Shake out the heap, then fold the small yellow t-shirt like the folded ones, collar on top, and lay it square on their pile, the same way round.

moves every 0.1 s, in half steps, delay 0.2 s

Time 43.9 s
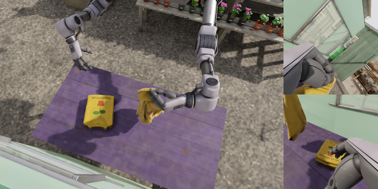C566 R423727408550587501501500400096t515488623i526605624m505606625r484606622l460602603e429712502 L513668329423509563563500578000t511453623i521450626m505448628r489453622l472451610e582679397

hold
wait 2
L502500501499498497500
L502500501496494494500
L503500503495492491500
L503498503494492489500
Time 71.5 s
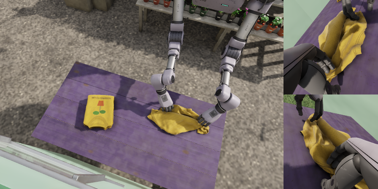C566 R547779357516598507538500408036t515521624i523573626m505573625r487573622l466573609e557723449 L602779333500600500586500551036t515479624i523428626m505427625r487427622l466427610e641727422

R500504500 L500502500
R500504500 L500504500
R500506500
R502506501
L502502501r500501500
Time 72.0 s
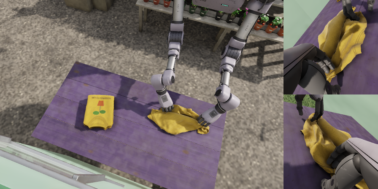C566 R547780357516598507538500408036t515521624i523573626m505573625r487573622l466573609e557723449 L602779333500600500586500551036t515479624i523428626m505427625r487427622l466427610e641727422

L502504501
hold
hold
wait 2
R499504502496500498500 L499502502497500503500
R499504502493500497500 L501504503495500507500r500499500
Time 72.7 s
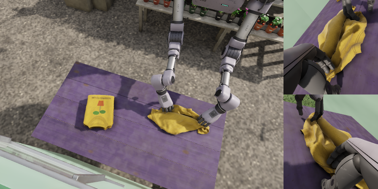C566 R548780357516598507538500408036t515521624i523573626m505572625r487573622l466573609e557723449 L603780333500600500586500551036t515479624i523428626m505427625r487428622l466427610e641727422

R500504504489502495500m500501501 L503504503493500510500
R500504504487502495500 L502502501493500512500
R500504504489502495500 L502504501495500511500
R499504502m500502500 L502504501498500506500
R500504500 L500502500
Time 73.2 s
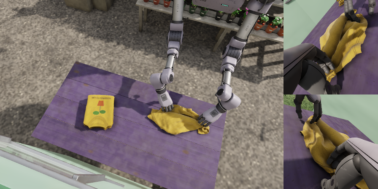C566 R548781357519598497537490408036t515521624i523573626m505572626r487573622l466573609e557726453 L603781334492600495586510551036t515479624i523428626m505428625r487427622l466427610e644729424

L500504500
L500504500r500501500
hold
Rt499500501 Lm500499500
L499504502
hold
R500506500m500500501
hold
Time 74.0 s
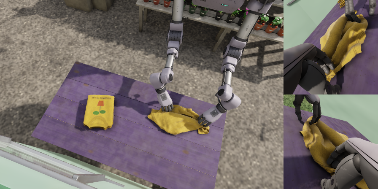C566 R548781357520598497537490408036t516521625i523573626m505573625r487573622l466573609e557726454 L602781333491599494585511551036t515479624i523428626m505428625r487428621l466427610e645729425

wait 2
Rt499503500i500498500m500498500r500498500l500499500 Lt500499501i500502500m500500501r500501500
R501506503t499506500i499495500m500494500r500495500l501495500 Lt500496501i499506500m500504501r500505500l501504500
R501504503t499507500i499494500r500495500 Lt500495500
Rt499508500i499494500m500494500r500495500l501495500 Lt500493499i499506499m500505500r500505500l501504500
Rt500507500i499494500m500494500r500495500l501495500 Lt500493500i499506500m500505500r500505500l501505500
Rt500506500i499494500m500494500r500495500l501495500 Lt500495500i499506500m500505500r500505500l501505500
Rt500507500i499494500m500494500r500495500l501495500 Lt500496500m500505500r500505500l501505500
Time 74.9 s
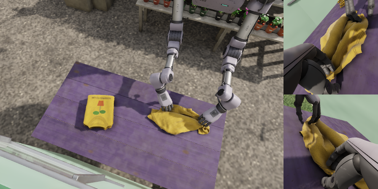C566 R548781357520598497537490408023t515528625i522566626m505567626r487567622l468568609e557726453 L602781333491599494585511551025t515474624i522435625m505432625r487433622l467431610e645729425

Rt500507500i499494500m500494500r500495500l501495500 Lt500495500i499506500m500505500r500505500l501506500
Rt500507500i499494500m500494500r500494500l501495500 Lt500495500i499506500m500505500r500505500l501506500
Rt500507499i499493499m500494499r500494500l501495500 L503504503t500495500i499506500m500505500r500505500l501506500
R498506504t500507499i499493499m500494499r501494500l501495500 Lt500495500i499507499m500505500r500505500l501506500
Rt500507499i499494499m500495500r501494500l501495500 Lt500495500i499507499m500505500r500505500l501506500
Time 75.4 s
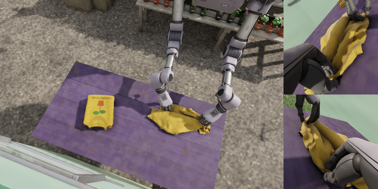C566 R548781356520598496537489408004t515538625i521557626m505558625r488559622l469560609e557726454 L602781333491599494585511551010t515466625i521443626m505439625r488440622l469440610e645729425

R500506504i499494499m500496500r501494500l501495500 L501506503t500495500i499506499m500505500r500505500l501507499
Rt500505499i499493498m500501500r501494499l501495500 Lt500494500i499506499m500505500r500505500l501507499
R500508504t501508497i500495498m500498499r501494499l501494500 Lt500492499m500505500r500506500
Rt502518493i499490496m500495498 L502508505t500491499m500505500r501506500
Rt503527489i499485494m500493498 Lt501490497i500505498m500501499r500505500
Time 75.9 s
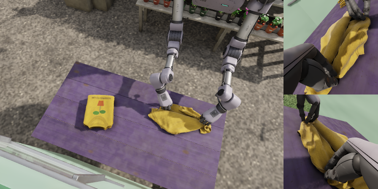C566 R548781356520598496537489408000t514540626i521553626m505554625r489551622l471553609e557726454 L602781333491599494585511551001t515463626i521448626m505445625r489446622l471449609e644729424

Rt504529487i499483493m500493497 L504508506t502479493i499511496m500504498
Lt504470487i499516493m500507496r500502499
Lt504467486i499517493m500508497
hold
hold
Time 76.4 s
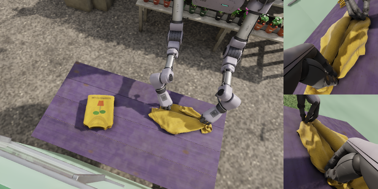C566 R548781356520598496537489408000t514542625i521553626m505554625r489548622l472548609e557726453 L602781333491599494585511551000t514462626i521449626m505447625r489452622l472451609e645729425

hold
L503508503
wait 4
L502506505
hold
L502508505
hold
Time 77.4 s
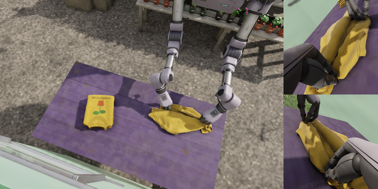C566 R548781356520598496537489408000t514542625i521553626m505554625r489548622l472548609e557726453 L602781333491599494585511551000t514461626i521449626m505447625r489452622l472451609e644729424

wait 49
R492490503 L498490506504500500500
R485474500504502502500 L493472506508500501500
R478458495503502503500 L486456503510500502500
R479448489500502504500 L484446497510500502500
R477442488500502504500 L484440496510502502500
R478442491502502505500 L486440498510502502500
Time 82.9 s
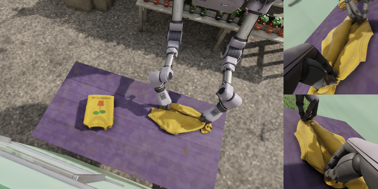C566 R545775356518598498536491407000t514542625i521553626m505554625r489547621l472548609e556726453 L600774334490600499585509551000t513460625i521450626m505447625r489453621l472451609e644728423

R477438488502500505500 L484434496507500503500
R476430485500500506500 L483430495506500502500
R476426485496500505500 L484426491501500503500
R478424486493500501500 L484424491495500502500
R478424486493500501500 L481422488492500503500
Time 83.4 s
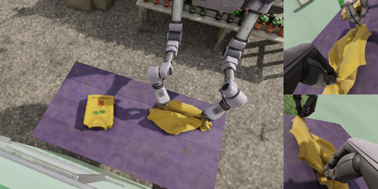C566 R538756353513599497536492407000t514542625i521553626m505554625r489547621l472548609e554722448 L596755333488599505586508551000t513460625i521450626m505447625r489453621l472451609e639724418

R477418484492500503500 L479418483492500503500
R475416481492500503500 L480416476492500503500
R476412479490500502500 L482414475490500502500
R478414480490500502500 L480416476490500502500
R483416480492500503500 L482418475492500503500
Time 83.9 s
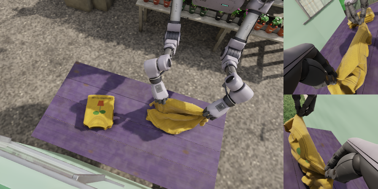C566 R532734348511599489536486408000t514542625i521553626m505554625r489547621l472548609e549717442 L591733328485599497585514550000t513460625i521450626m505447625r489453621l472451609e634718412

R484414476491500505500 L486416472491500505500
R485412474490500504500 L488412471490500504500
R487416475488500503500 L490416472488500503500
R489418476485500505500 L491418475485500505500
R489418474484500506500 L491418475484500506500
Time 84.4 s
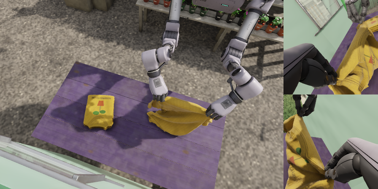C566 R527712341507598480537479409000t514542625i521553626m505554625r489547621l472548609e545709434 L587711321482598489585521549000t513460625i521450626m505447625r489453621l472451609e630709404

R490418472484500506500 L492418473484500506500
R490422472485500505500 L492424473485500505500
R489424474485500505500 L492426473485500505500
R489428476485500505500 L491430475485500505500
R490432476485500505500 L493434475487500505500
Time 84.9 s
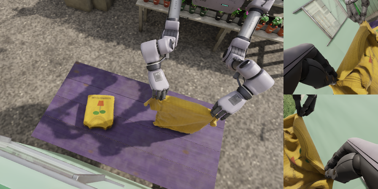C566 R524691334503594467538469413000t514542625i521553626m505554625r489547621l472548609e542700427 L584690313477594475583532545000t512460625i521450626m505447625r489453621l472451609e628700397

R490438476488500503500 L495438476488500503500
R490440476488500503500 L495440476488500503500
R492442477490502504500 L494442478488500503500
R493448480490502504500 L493448480490500504500
R495454481490500502500 L495454481492500503500
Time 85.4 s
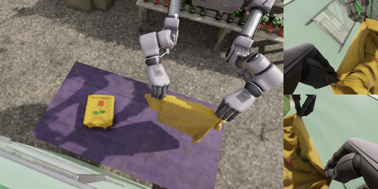C566 R522676328500590457539461417000t514542625i521553626m505554625r489547621l472548609e539692423 L582675307474590466582539541000t512460625i521450626m505447625r489453621l472451609e627692393

R494462484492500503500 L496462483492500503500
R495476491495500502500 L498478490
hold
hold
R500500500
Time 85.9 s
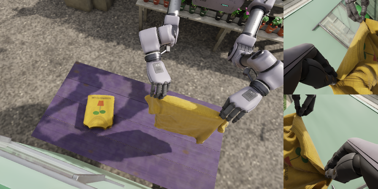C566 R521666324497588452540457419000t514542625i521553626m505554625r489547621l472548609e538685420 L581666303472588460581543539000t512460625i521450626m505447625r489453621l472451609e626686389

hold
hold
hold
hold
hold
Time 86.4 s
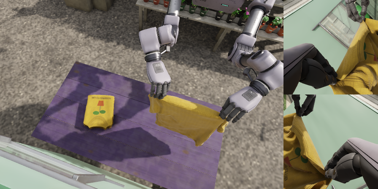C566 R521666324497587452540456419000t514542625i521553626m505554625r489547621l472548609e538685420 L581666303472587460581544539000t512460625i521450626m505447625r489453621l472451609e626686389

hold
hold
hold
hold
hold
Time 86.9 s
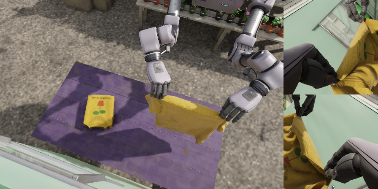C566 R521666324497587452540456419000t514542625i521553626m505554625r489547621l472548609e538685420 L581666303472587460581544539000t512460625i521450626m505447625r489453621l472451609e626686389

hold
hold
hold
hold
hold
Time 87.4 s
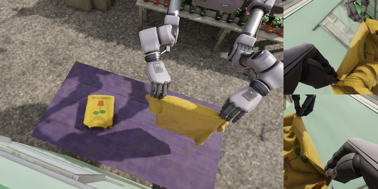C566 R521666324497587452540456419000t514542625i521553626m505554625r489547621l472548609e538685420 L581666303472587460581544539000t512460625i521450626m505447625r489453621l472451609e626686389

hold
hold
hold
hold
hold
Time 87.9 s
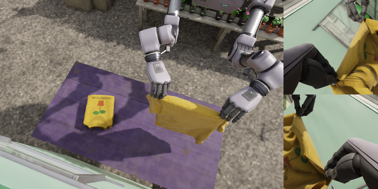C566 R521666324497587452540456419000t514542625i521553626m505554625r489547621l472548609e538685420 L581666303472587460581544539000t512460625i521450626m505447625r489453621l472451609e626686389

hold
hold
hold
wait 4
R501432498 L498432499
R501368492 L495366496
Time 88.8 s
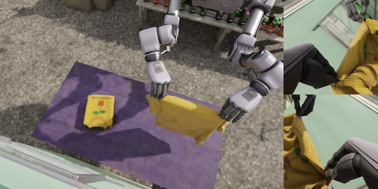C566 R521666324497587452540456419000t514542625i521553626m505554625r489547621l472548609e538685420 L581666303472587460581544539000t512460625i521450626m505447625r489453621l472451609e626686389

R492344466 L486344470
R484392454 L484392454
R495506487 L495506487
R509622530 L510622528
R522694557 L519694558
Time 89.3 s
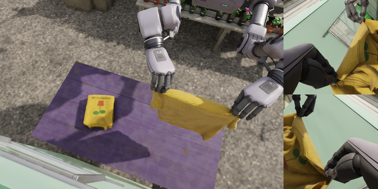C566 R519640318497587451540456419000t514542625i521553626m505554625r489547621l472548609e535661415 L578640297472587460581544539000t512460625i521450626m505447625r489453621l472451609e625662383

R519650553 L519650553
R510578533 L510576533
R498476495 L498476495
R487388460 L487388460
R477330436 L480328435
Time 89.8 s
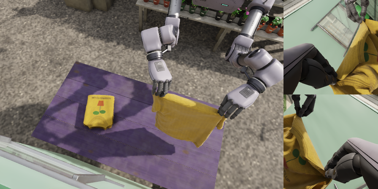C566 R523670328497587451540456419000t514542625i521553626m505554625r489547621l472548609e540691422 L582670307472587460581544539000t512460625i521450626m505447625r489453621l472451609e626691392

R479338441 L482336440
R487394469 L492392468
R498478499 L501476498
R509580525 L509578525
R518652545 L516652546
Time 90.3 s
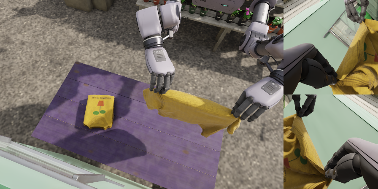C566 R519637317497588452540457419000t514542625i521553626m505554625r489547621l472548609e534657414 L578637296472588461581543539000t512460625i521450626m505447625r489453621l472451609e625657383

R520680556 L518680555
R515634547 L516634546
R509566530 L510564528
R498464490 L498462490
R486380455 L486378457
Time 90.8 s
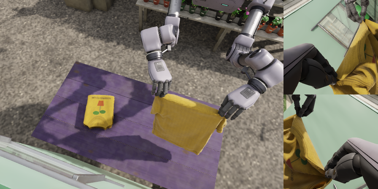C566 R522669327497587451540456419000t514542625i521553626m505554625r489547621l472548609e540689421 L582669307472587460581544539000t513460625i521450626m505447625r489453621l472451609e626689391

R476326433 L478324434
R478338443 L481338442
R488398471 L491400470
R499490502 L502490501
R510586528 L510586528
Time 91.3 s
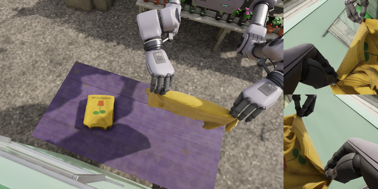C566 R519637316497588452540457419000t514542625i521553626m505554625r489547621l472548609e534656414 L578637296472588461581543539000t513460625i521450626m505447625r489453621l472451609e625657382

R517656546 L515656547
R520680556 L518678555
R516628546 L516626546
R510560528 L508558527
R498484495 L498484495
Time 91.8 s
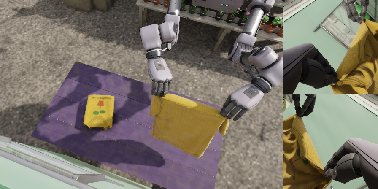C566 R522666326497587452540456419000t514542625i521553626m505554625r489547621l472548609e538683419 L581666305472587460581544539000t513460625i521450626m505447625r489453621l472451609e626684389

R490440472 L490440472
R488440471 L493440471
R495472487 L497472488
hold
hold
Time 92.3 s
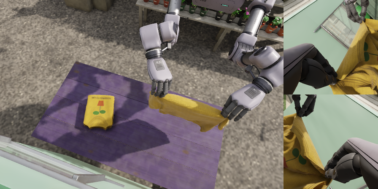C566 R521660323497587451540456419000t514542625i521553626m505554625r489547621l472548609e538682419 L580660303472587460581544539000t513460625i521450626m505447625r489453621l472451609e626683388

hold
hold
hold
hold
hold
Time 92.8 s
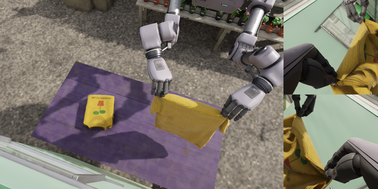C566 R521661324497587452540457419000t514542625i521553626m505554625r489547621l472548609e538682419 L580661303472587460581544539000t513460625i521450626m505447625r489453621l472451609e625682388

hold
hold
hold
hold
hold
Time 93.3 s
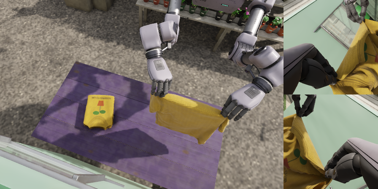C566 R521661324497587452540456419000t514542625i521553626m505554625r489547621l472548609e538682419 L580661303472587460581544539000t513460625i521450626m505447625r489453621l472451609e625682388

hold
hold
hold
hold
hold
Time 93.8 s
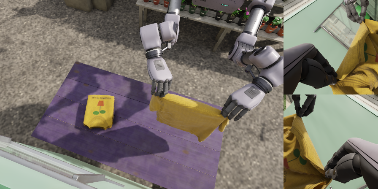C566 R521661324497587452540456419000t514542625i521553626m505554625r489547621l472548609e538682419 L580661303472587460581544539000t513460625i521450626m505447625r489453621l472451609e625682388

hold
hold
hold
hold
hold
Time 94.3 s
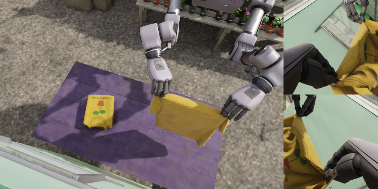C566 R521661324497587452540456419000t514542625i521553626m505554625r489547621l472548609e538682419 L580661303472587460581544539000t513460625i521450626m505447625r489453621l472451609e625682388

hold
hold
hold
hold
hold
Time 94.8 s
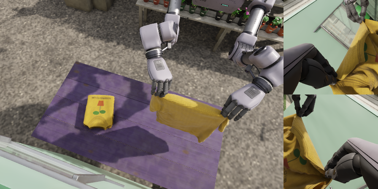C566 R521661324497587452540456419000t514542625i521553626m505554625r489547621l472548609e538682419 L580661303472587460581544539000t513460625i521450626m505447625r489453621l472451609e625682388

hold
hold
hold
hold
hold
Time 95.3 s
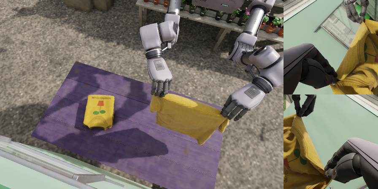C566 R521661324497587452540456419000t514542625i521553626m505554625r489547621l472548609e538682419 L580661303472587460581544539000t513460625i521450626m505447625r489453621l472451609e625682388

hold
hold
hold
hold
hold
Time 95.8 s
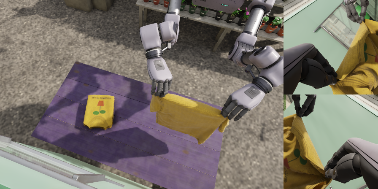C566 R521661324497587452540456419000t514542625i521553626m505554625r489547621l472548609e538682419 L580661303472587460581544539000t513460625i521450626m505447625r489453621l472451609e625682388

hold
B502500500
B513500500
B528500500
B540500500
B544500500
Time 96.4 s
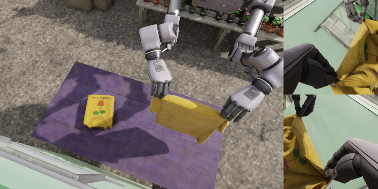C566 R520662321497588452540457419000t514542625i521553626m505554625r489547621l472548609e537682417 L580662301472588461581543539000t513460625i521450626m505447625r489453621l472451609e625682386

B537500500
B521500500
hold
hold
hold
